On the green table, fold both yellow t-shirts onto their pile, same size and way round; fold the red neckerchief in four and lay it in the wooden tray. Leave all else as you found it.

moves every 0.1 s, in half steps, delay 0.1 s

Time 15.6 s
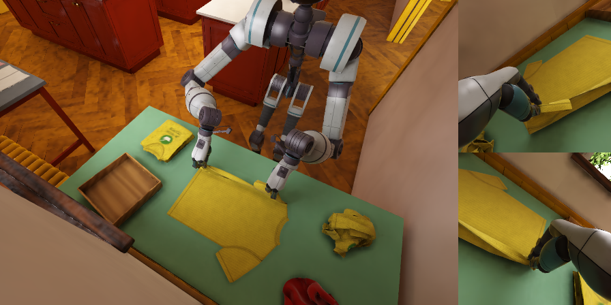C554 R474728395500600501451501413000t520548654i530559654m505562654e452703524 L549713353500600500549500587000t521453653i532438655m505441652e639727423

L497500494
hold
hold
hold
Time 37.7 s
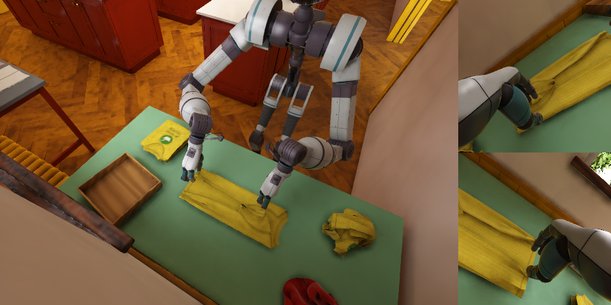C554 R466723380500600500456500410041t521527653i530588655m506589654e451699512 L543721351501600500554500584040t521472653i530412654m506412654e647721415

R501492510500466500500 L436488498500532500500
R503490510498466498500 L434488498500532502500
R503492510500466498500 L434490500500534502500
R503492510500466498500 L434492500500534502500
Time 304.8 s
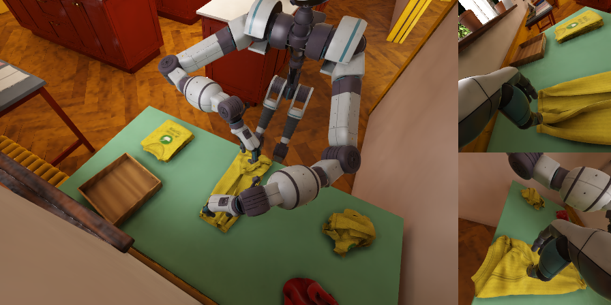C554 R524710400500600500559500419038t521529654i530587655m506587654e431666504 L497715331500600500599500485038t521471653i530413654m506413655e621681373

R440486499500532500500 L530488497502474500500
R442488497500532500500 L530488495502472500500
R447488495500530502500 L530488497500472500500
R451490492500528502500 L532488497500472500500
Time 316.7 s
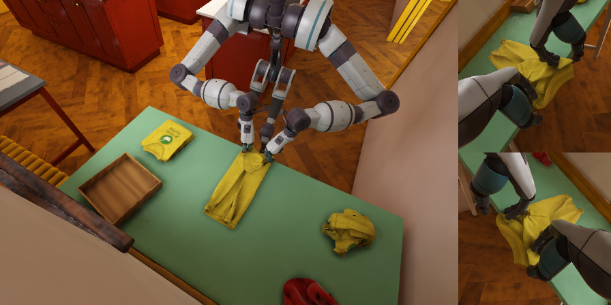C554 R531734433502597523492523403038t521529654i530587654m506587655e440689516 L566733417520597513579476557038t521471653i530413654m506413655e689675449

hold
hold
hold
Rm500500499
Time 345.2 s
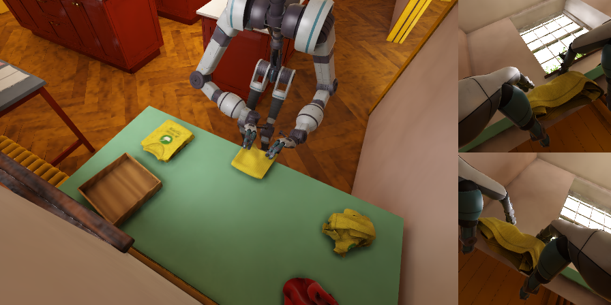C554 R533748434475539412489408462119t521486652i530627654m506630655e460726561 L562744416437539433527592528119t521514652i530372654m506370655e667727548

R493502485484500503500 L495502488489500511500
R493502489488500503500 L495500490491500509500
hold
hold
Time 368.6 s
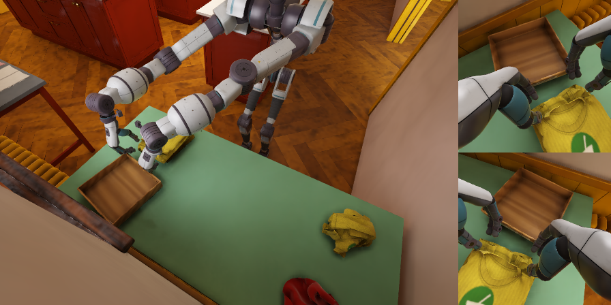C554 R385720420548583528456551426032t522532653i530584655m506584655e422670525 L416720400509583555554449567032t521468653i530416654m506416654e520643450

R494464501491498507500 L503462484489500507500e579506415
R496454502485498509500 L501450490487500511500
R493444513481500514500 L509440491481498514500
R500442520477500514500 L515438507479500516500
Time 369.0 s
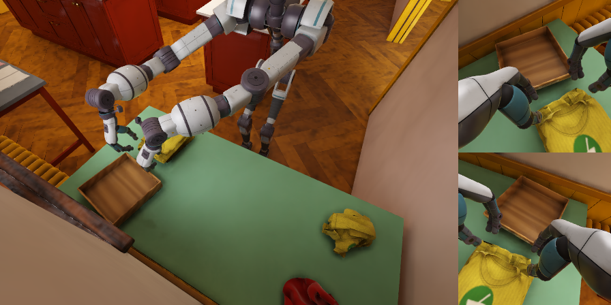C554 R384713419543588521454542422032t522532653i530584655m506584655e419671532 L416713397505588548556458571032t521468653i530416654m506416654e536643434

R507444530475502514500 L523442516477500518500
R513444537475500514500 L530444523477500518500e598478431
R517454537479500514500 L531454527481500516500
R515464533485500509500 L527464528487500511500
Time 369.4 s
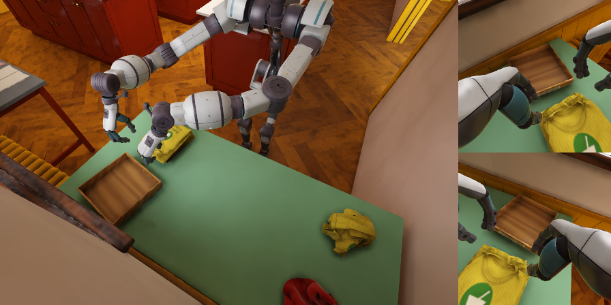C554 R385702425533594507450523416032t522532653i530584655m506584655e415675549 L420702400494595532559477577032t521468653i530416654m506416654e556639420

R508482521490500505500 L516482519493500507500
R503494508 L505492508
hold
hold
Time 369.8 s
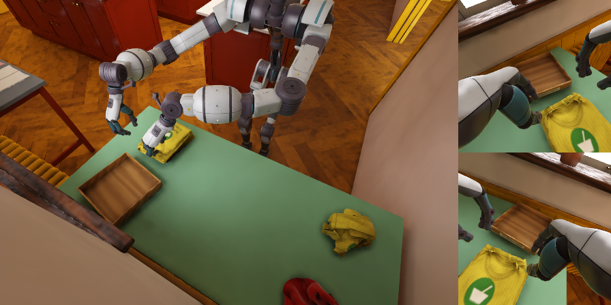C554 R386698428529596501449516415032t522532653i530584655m506584655e414676555 L423698403490596527560484578032t521468653i530416654m506416654e561638418

hold
R500498502 L520494494498498498500t500503500i500497500m500497500
L541486488494492499500t500507500i500493500m500494500
L567478480490486497500t500509500i500491500m500491500
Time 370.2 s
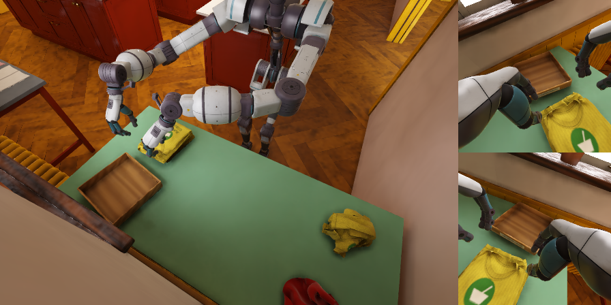C554 R386698428529596501449516415032t522532653i530584655m506584655e414676555 L425698402491596526559484579034t521469653i530414654m506414654e564637416

L584476477490482497500e571470468
Re496494502 L594474474488482495500
L596474474488482495500
L594476476487480493500
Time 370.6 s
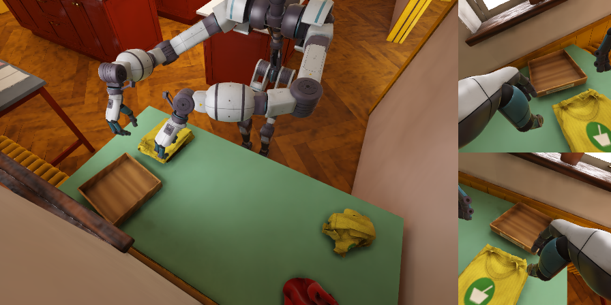C554 R386698428529596501449516415032t522532653i530584655m506584655e414675555 L442693397490598517549491587050t521477653i530407654m506406654e579632410

L594482474487480493500
L594488474485480493500e569478484
L596494474488480495500e569480486
L596496474490478495500e567484490
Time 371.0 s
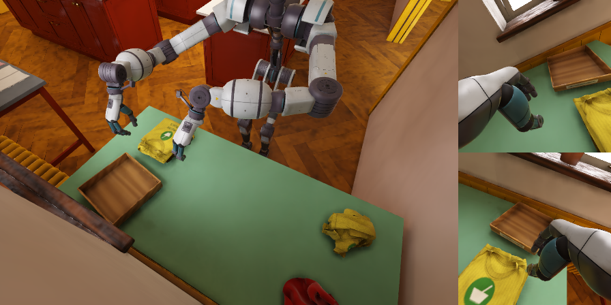C554 R386698428529596501449516415032t522532653i530584655m506584655e414675555 L460690391491599505536498593050t521477653i530406654m506406654e594628406

L598498471492478495500e566490492
L596502472493476495500e564492494
L598506473493476495500e564496494
L596502474493476495500e562496499
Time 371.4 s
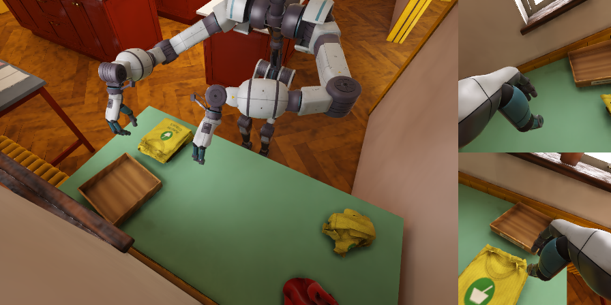C554 R386698428529596501449516415032t522532653i530584655m506584655e414675555 L480690386492600498521503598050t521477653i530406654m506406654e608627405

L598502473493476495500e562496501
L598502473493476495500e560494503
L598508473493476495500e560498503
L596506472493476495500e558498503
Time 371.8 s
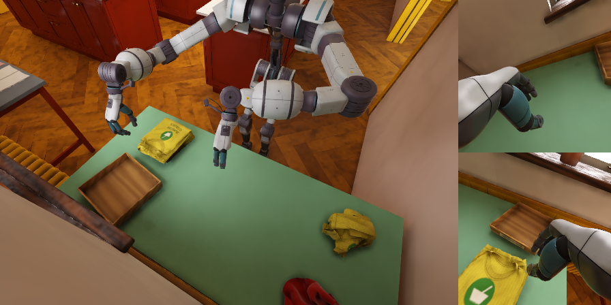C554 R386698428529596501449516415032t522532653i530584655m506584655e414675555 L500690380496600492505508600050t521477653i530406654m506406654e621627406

L596504472493476495500e559498505
L598504471493476495500e557500507
L598502471492476495500e555498509
L596504470492474495500e555500511
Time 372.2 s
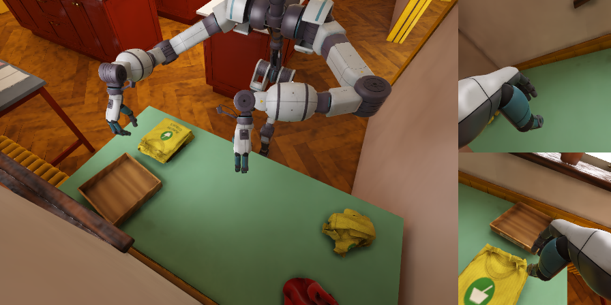C554 R386698428529596501449516415032t522532653i530584655m506584655e413675555 L519691374500599487489513599050t521477653i530406654m506406654e633626407

L594506470492476495500e553500511
L593506466494476497500e551500514
L593510466493476495500e553504513
L591506464493476495500e547502514
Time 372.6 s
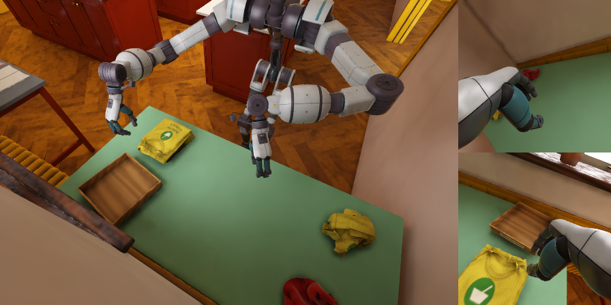C554 R386699428529596501449516415032t522532653i530584655m506584655e414675555 L538692368504598482473518595050t521477653i530406654m506406654e645627410

L591512466493476495500e545504514
L591514464492478495500e543502514
L591514464492478495500
L589518464492478495500
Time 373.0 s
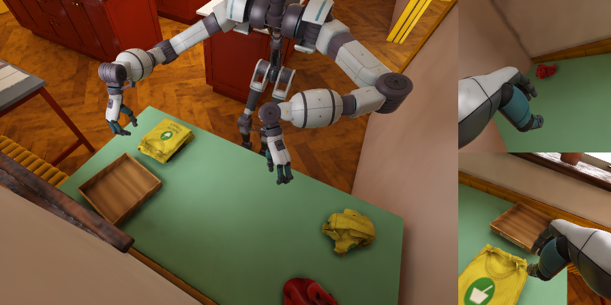C554 R386698428529596501449516415032t522532653i530584655m506584655e414675555 L557694360510597478459524588050t521477653i530406654m506406654e654627413

L591522462492478495500
L589524462491478493500e535506515
L589526460493478493500e531502513
L587526460492478495500e529504513
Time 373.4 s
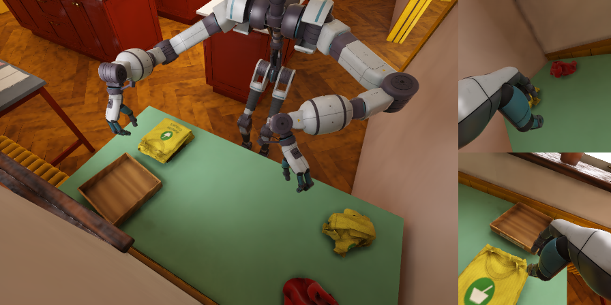C554 R386698428529596501449516415032t522532653i530584655m506584655e414675555 L575698353518595475448531579050t521477653i530406654m506406654e661629416

L585526460492478495500e527510514
L571522468494482497500e519510510
L554516475496488496500e513506507
L527510488
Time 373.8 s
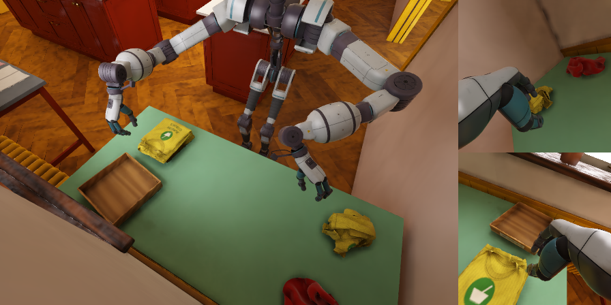C554 R386698428529596501449516415032t522532653i530584655m506584655e414675555 L591703346523594474438535570050t521477653i530406654m506406654e666631418

L510502495498498498500
hold
hold
hold
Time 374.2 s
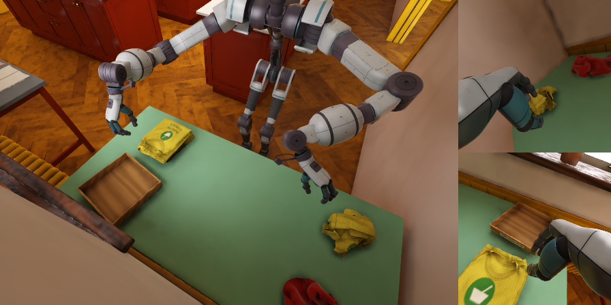C554 R386698428529596501449516415032t522532653i530584655m506584655e414675555 L593703344525593473438537569050t521477653i530406654m506406654e666631418

L508500497502506500500t500498500i500503500m500503500
L516500495502512502500t500495500i500502500m500501500
L529498489504520502500t500499500i500501500m500501500
L535500487506526503500t500499500i500501500m500501500
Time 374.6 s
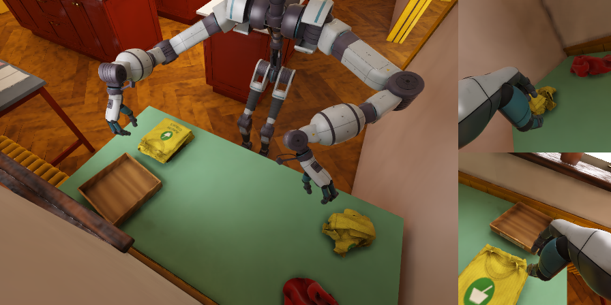C554 R386698428529596501449516415032t522532653i530584655m506584655e414675555 L595703344523593473441536572046t521474653i530408654m506408654e671630421

L539500485508528503500t500494499i500505499m500503499
L537502485508530505500t500500501i500501500m500501500
L535502485508530505500t500497500i500502500m500501500
L535502485508530503500t500503501i500498501
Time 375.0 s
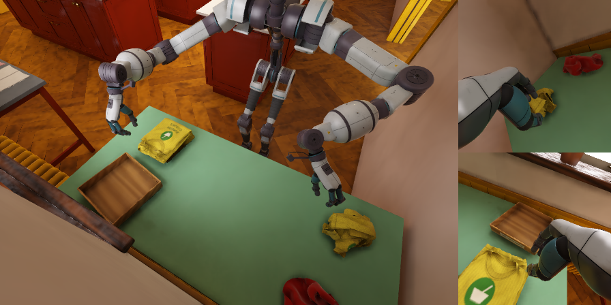C554 R386698428529596501449516415032t522532653i530584655m506584655e414675555 L602704341516595475456530585042t521472653i530411654m506409654e683629429

L533502485506530503500
L533502485507530505500
L531504485508530505500
L529504485508530505500
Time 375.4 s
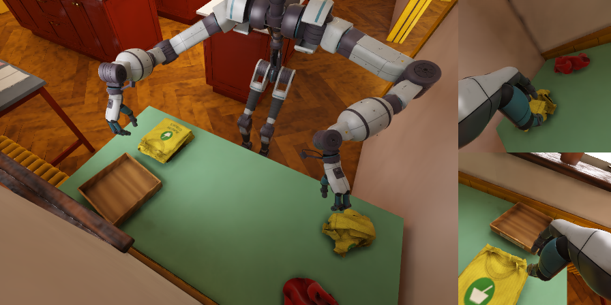C554 R386698428529596501449516415032t522532653i530584655m506584655e414675555 L608705338510597478473524593044t521474653i530410655m506410654e692628436

L527504488508530505500
L527506488508532505500
L525506488508532505500
L523506488506530503500
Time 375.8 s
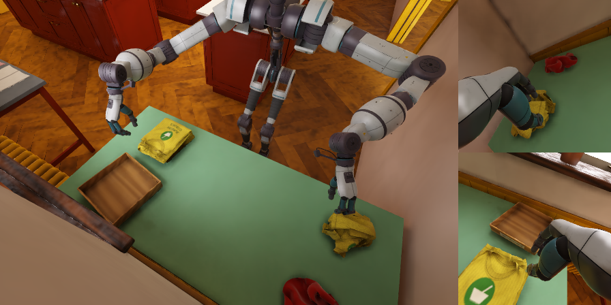C554 R386698428529596501449516415032t522532653i530584655m506584655e414675555 L613706336503598483493518598044t521474653i530410655m506410654e699627442

L519506490506530503500
L521506488508530501500e516490517
L519508488508530501500
L519508488506530499500
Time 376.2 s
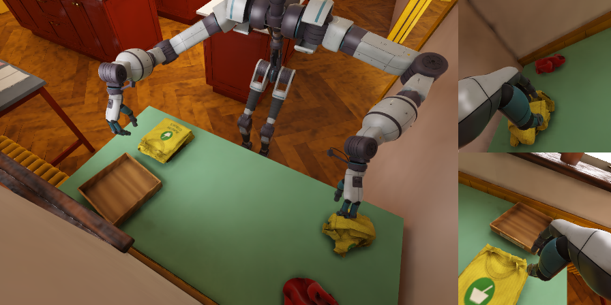C554 R386698428529596501449516415032t522532653i530584655m506584655e414675555 L617708334500599488514512598044t521474653i530410655m506410654e701626445

L519514490506530499500
L517512490506530497500
L515512491508528497500
L513516491508528497500
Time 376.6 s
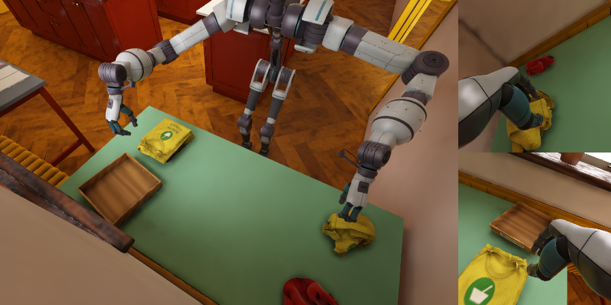C554 R386698428529596501449516415032t522532653i530584655m506584655e414675555 L621710332499600492534508594044t521474653i530410655m506410654e702626446

L513518491508530499500
L511520493506530499500
L508520495506530497500
L504522496506526497500
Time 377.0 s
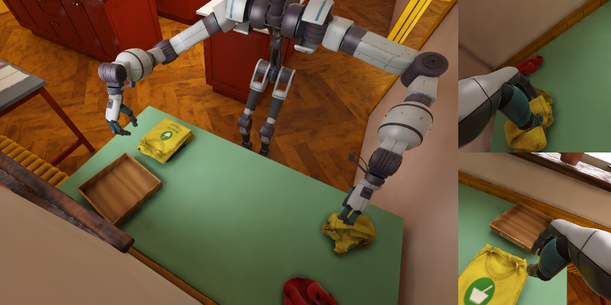C554 R386698428529596501449516415032t522532653i530584655m506584655e414675555 L623714331499600497552503585044t521474653i530410655m506410654e700626444

L500528498504518500500
L500536500
L500544500e489500489
L500550500e489504489
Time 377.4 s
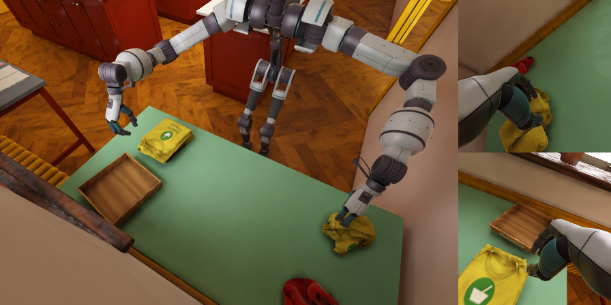C554 R386698428529596501449516415032t522532653i530584655m506584655e414675555 L623720331499600500561501579044t521474653i530410655m506410654e697628441

L500544498e489506489
L502536502
L500516500
hold
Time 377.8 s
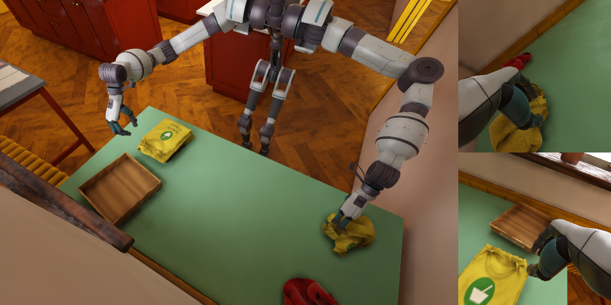C554 R386698428529596501449516415032t522532653i530584655m506584655e413675555 L624727330499600500561501579044t521474653i530410655m506410654e696629440

hold
hold
hold
Lm500499501
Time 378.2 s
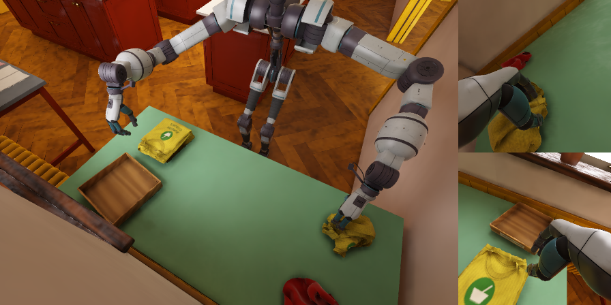C554 R386698428529596501449516415032t522532653i530584655m506584655e414675555 L624728331499600500561501579045t521474653i530410655m506409655e696629440

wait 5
L500502498t500498500i500502500m500503500
L498502496t500495500i500506500m500506500
L498502496t500495500m500506500
L498502496t500495500i500506500m500506500
L500504496t500496500i500506500m500506500
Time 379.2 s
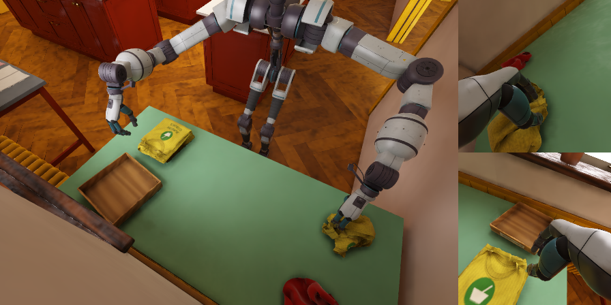C554 R386698428529596501449516415032t522532653i530584655m506584655e414675555 L623728330499600500561501579035t522470653i530415655m506415655e695629439

L498504496t500496500i500506500m500506500
Lt500496500i500506500m500506500
L498502496t500495500i500506500m500506500
L500502496t500495500i500506500m500506500
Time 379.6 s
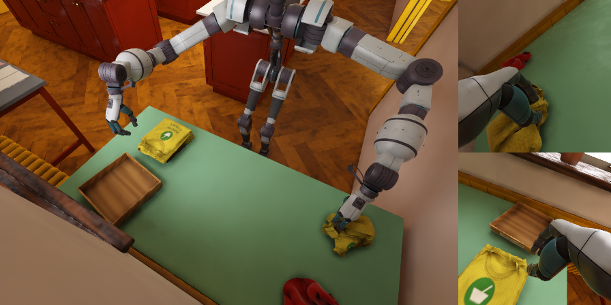C554 R386698428529596501449516415032t522532653i530584655m506584655e414675555 L623729329499600500561501579023t522465653i530422655m506422655e694629438

L498504496t500495500i500506500m500506500
Lt500495500i500506500m500506500
Lt500495500i500506500m500506500
Lt500494499i500507499m500507499
